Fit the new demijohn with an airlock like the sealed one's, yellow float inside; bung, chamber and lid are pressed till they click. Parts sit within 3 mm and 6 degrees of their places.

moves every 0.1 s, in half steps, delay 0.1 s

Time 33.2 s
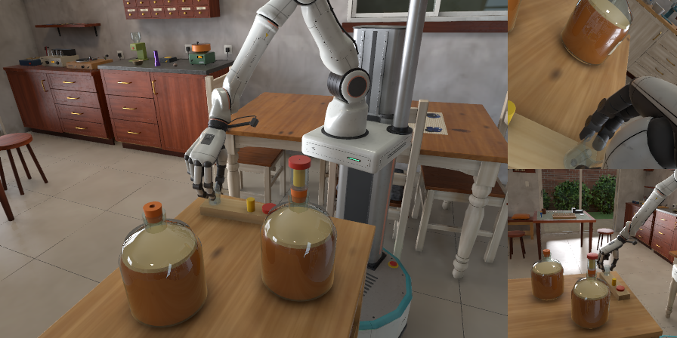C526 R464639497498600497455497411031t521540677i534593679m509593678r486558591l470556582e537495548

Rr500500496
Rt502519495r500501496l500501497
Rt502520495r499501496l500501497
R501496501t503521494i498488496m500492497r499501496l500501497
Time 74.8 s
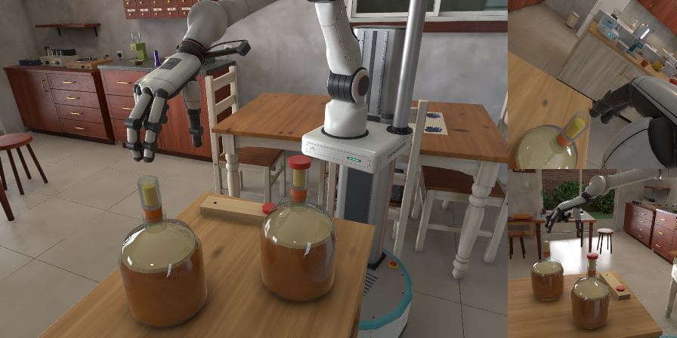C526 R457569424491599485446483418128t522493677i534640678m509645678r486557594l469555585e550493531

R561450521501516499500t500508499i500489500m500488500
R565458528503518497500t500510500i500489500m500488500
R567468532503518497500t500514500i500488500m500488500
R567478538503520497500t500513500i500489500m500488500
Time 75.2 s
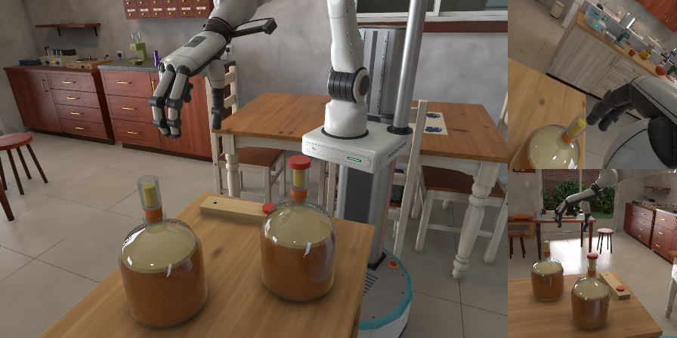C526 R470560429491599487435484425098t522507677i534624678m509628678r486557594l469555585e561487539

R565490542503522497500t500510500i500488500m500488500
R565502548504524496500t500510500i500488500m500488500
R565514551503524494500t500509500i500490500m500488500
R563524553503526494500t500508500m500495500
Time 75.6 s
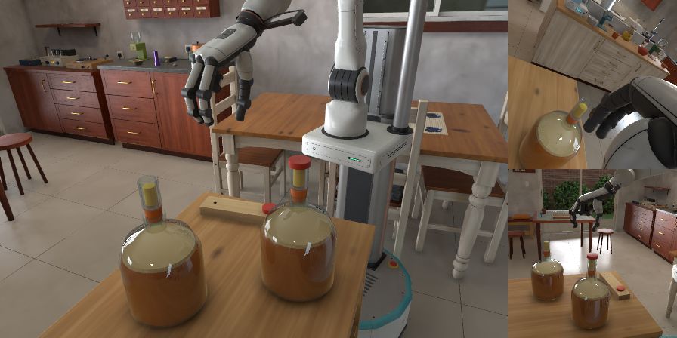C526 R484559438491599489423486438068t522522677i534609678m509613678r486557594l470555585e573484549

R560536556506528494500t500502500m500495500
R554546556506530494500t500502500m500497500
R550558558506534494500i500498500r500500499l501500499
R547566558504534493500i500499500r499500500l501500500
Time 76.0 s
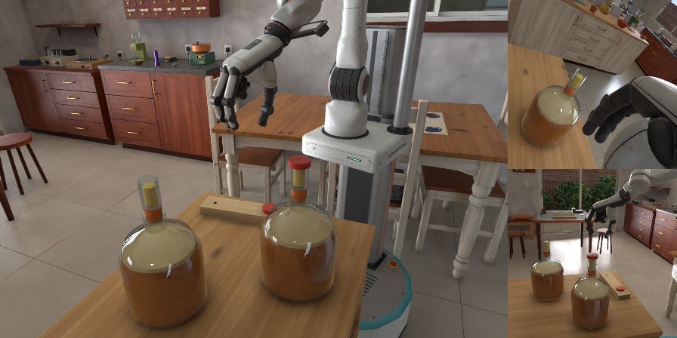C526 R496567449492599492411489456058t522527677i534605678m509606678r486557594l470555585e581483559

R543574556504534493500
R537578556506536494500i500501500r500500501
R531584554506536494500
R527590552504534493500
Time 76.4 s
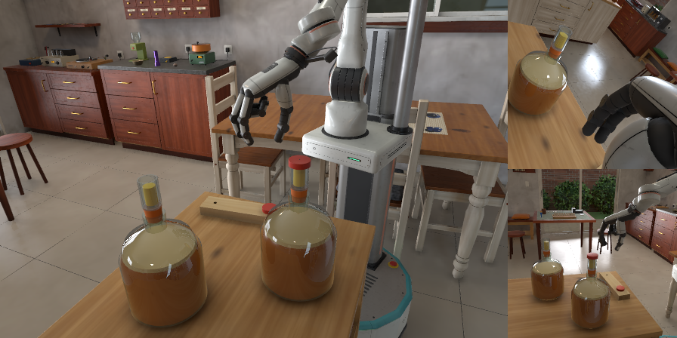C526 R505582461494600495402493481056t522527677i534605678m509606678r486557594l470555585e583483562

R522594549504534493500
R516594547506534494500
R513598547506532494500
R509598542504528496500
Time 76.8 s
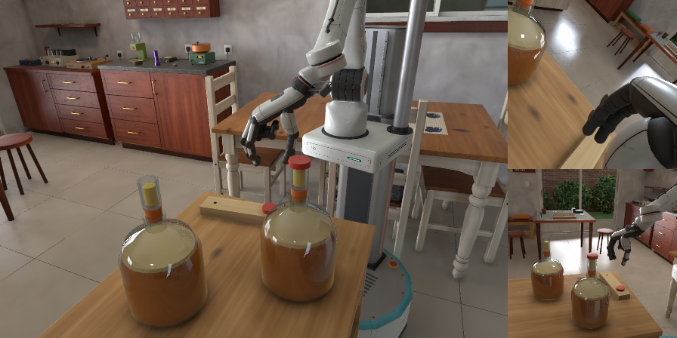C526 R509603471497600498400497506057t522527677i534605678m509606678r486557594l470555585e580483556

R506600540501526496500
R503600537501524496500
R499590533503518497500
R497580528501512499500
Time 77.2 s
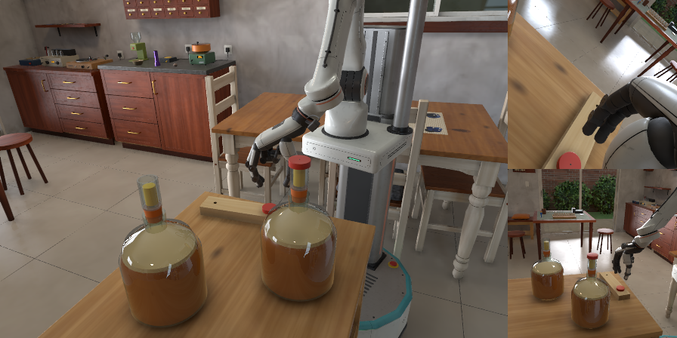C526 R510625480500600500403500525057t522527677i534605678m509606678r486557594l470555585e574485543

R497560520500506500500
R499540513
R499516507
hold
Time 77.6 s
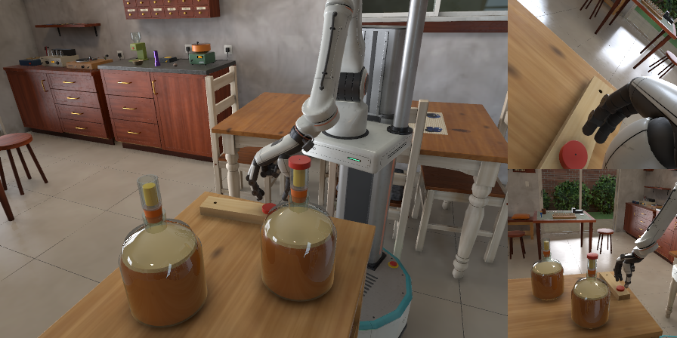C526 R510637483500600500404500529057t522527677i534605678m509606678r486557594l470555585e569488533

hold
hold
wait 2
R500500500
hold
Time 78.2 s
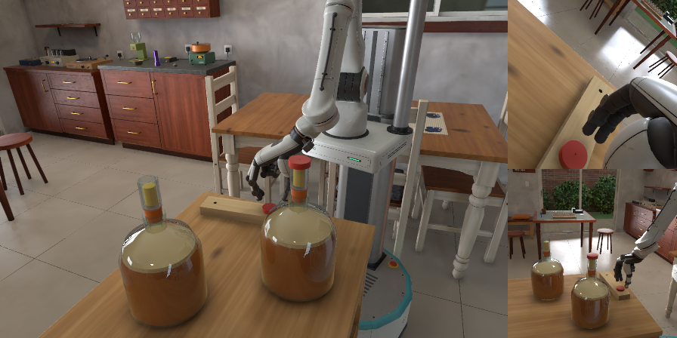C526 R510637483500600500404500529057t522527677i534605678m509606678r486557594l470555585e568488532

hold
hold
R493512499
R487528499
R490534499
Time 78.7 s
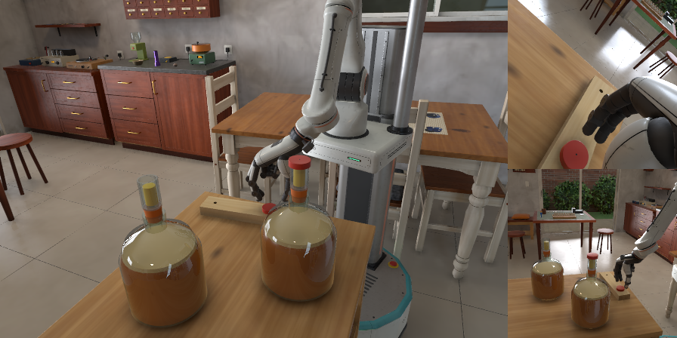C526 R509638483500600500404500529057t522527677i534605678m509606678r486557594l470555585e568488531

R497530500
R499518501
hold
hold
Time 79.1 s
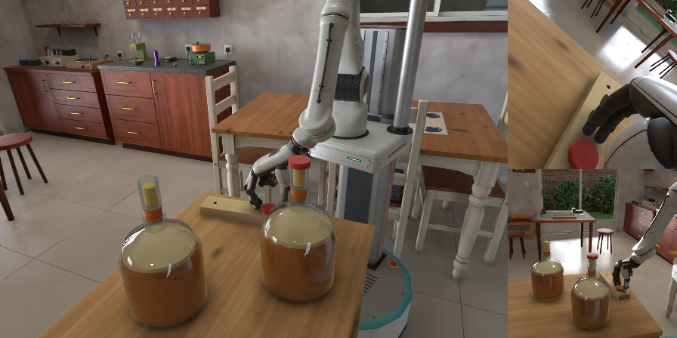C526 R508644482500600500404500529057t522527677i534605678m509606678r486557594l470555585e564491525

hold
R501500501
R501504501
R500508503
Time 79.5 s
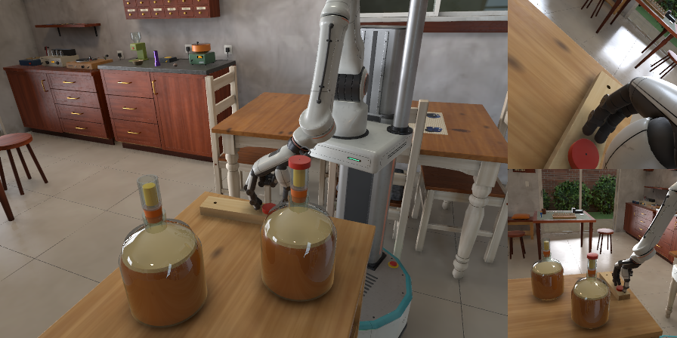C526 R508644482500600500404500529057t522527677i534605678m509606678r486557594l470555585e564491525

R500508503
R501508501
R501498501
hold
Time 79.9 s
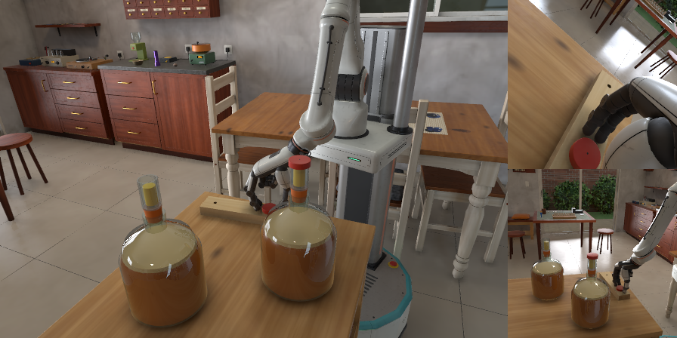C526 R508645483500600500404500529056t522528677i534605678m509606678r486557594l470555585e564492524

hold
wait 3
Rt500506500i500494500m500494500
Rt500511500i500489500m500489500
Rt500503500i500498500m500498500r500500499l500500499
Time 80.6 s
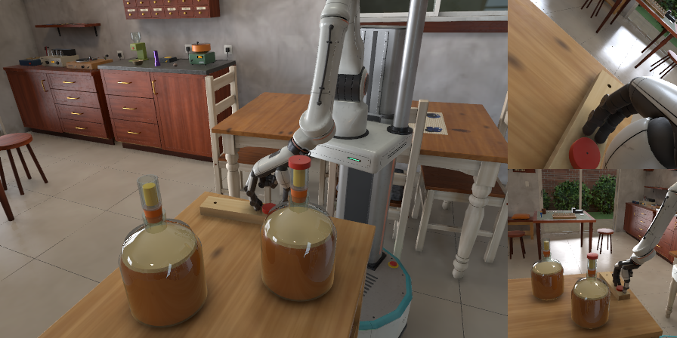C526 R508645483500600500404500529054t522529677i534604678m509604678r486557594l470555585e564492524

Rt500507499i499497499m500497499r500500496l500501497
Rt500507499i499497499m500498499l501500496
Rt500508499i500495499m500496499r500500496l501501496
Rr500500496l501501496
